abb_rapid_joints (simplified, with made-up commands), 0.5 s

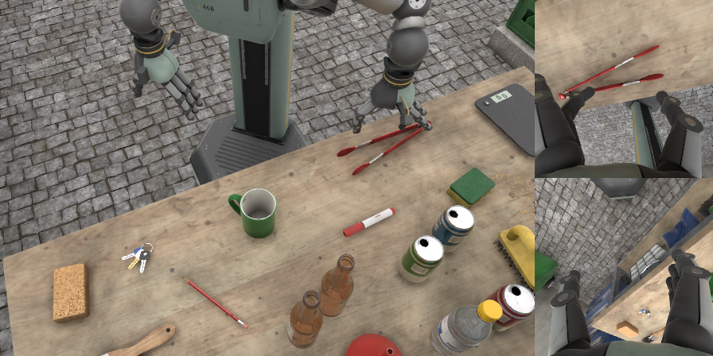R joints 138 8 -113 94 -71 46 85, 485 -3 155, 0 0 -100, 0 100 0, 126, tips 0 -75 145, 23 74 147, 0 74 147, -23 74 147. L joints 135 -12 98 120 66 38 -88, 350 488 115, -1 1 -100, 43 -90 -1, 91, tips 0 58 146, 23 -103 129, 0 -51 147, -23 -103 129. Torso joints 582. Camera 1059 465 880, -52 -19 -83, -35 94 0
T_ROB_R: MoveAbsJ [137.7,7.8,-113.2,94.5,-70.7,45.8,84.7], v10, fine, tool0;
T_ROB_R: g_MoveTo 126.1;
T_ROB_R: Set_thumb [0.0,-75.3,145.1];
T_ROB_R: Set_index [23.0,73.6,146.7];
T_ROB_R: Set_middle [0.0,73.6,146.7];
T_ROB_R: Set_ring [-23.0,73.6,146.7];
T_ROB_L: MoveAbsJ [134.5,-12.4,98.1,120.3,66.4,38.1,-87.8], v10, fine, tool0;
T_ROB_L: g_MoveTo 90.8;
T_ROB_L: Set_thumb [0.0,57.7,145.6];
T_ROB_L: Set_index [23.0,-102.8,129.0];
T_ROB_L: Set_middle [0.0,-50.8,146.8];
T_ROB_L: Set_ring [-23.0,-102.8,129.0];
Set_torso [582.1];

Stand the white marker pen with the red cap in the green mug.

T_ROB_R: MoveAbsJ [137.7,7.8,-113.2,94.5,-70.7,45.7,84.8], v10, fine, tool0;
T_ROB_L: MoveAbsJ [134.9,-9.5,103.2,114.3,63.9,38.7,-62.5], v80, fine, tool0;
T_ROB_L: g_MoveTo 56.8;
T_ROB_L: Set_thumb [0.0,43.3,142.0];
T_ROB_L: Set_index [23.0,-102.3,128.6];
T_ROB_L: Set_middle [0.0,-29.3,131.0];
T_ROB_L: Set_ring [-23.0,-102.3,128.6];
